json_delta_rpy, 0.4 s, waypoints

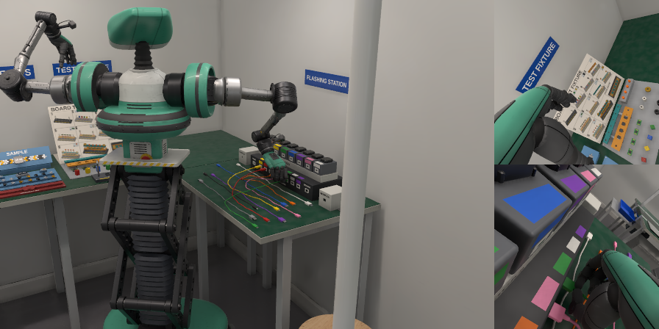R 275 -474 29, -3 -6 -100, -76 -65 6, 0, tips 17 41 106, 19 55 108, 6 45 63, -10 43 56, -22 42 51. L 369 469 510, 0 0 -100, -100 0 0, 96, tips 15 12 123, 21 -106 124, 4 -106 125, -13 -107 122, -28 -104 102. Base. Camera -1636 -569 763, 94 12 -32, 12 -99 0

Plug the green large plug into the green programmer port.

{"right": {"position": {"x": 5.5, "y": -3.2, "z": -0.2}, "rotation": {"roll": 0.1, "pitch": -0.2, "yaw": 0.1}, "grip": 0.12, "thumb": {"thumb_x": 1.0, "thumb_y": -14.4, "thumb_z": 0.8}, "index": {"index_x": -1.1, "index_y": 10.9, "index_z": -1.2}, "middle": {"middle_x": 0.0, "middle_y": -1.4, "middle_z": 6.5}, "ring": {"ring_x": 0.1, "ring_y": -2.7, "ring_z": 8.6}, "little": {"little_x": 0.5, "little_y": -1.7, "little_z": 5.7}}, "left": {"position": {"x": 1.9, "y": -1.8, "z": 0.2}, "rotation": {"roll": 0.1, "pitch": 0.1, "yaw": 0.0}}, "base": {"forward": 0.1, "left": -0.1, "turn_left": 0.0}}
